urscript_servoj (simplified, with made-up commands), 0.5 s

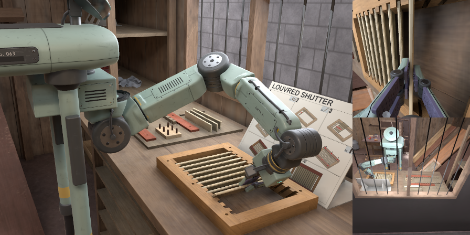R joints 6 118 108 97 -120 -111 -94, 552 -254 53, -1 65 -76, 0 -76 -65, 6. Torso joints 618. Base. Camera -23 -921 541, 43 84 -32, 89 -45 1
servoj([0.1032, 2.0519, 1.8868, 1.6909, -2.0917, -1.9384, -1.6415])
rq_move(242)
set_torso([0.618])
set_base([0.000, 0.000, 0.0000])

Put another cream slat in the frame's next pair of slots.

servoj([0.0721, 2.0503, 1.9113, 1.7521, -2.0718, -1.8914, -1.6553])
rq_move(254)
set_base([0.000, 0.000, -0.0001])
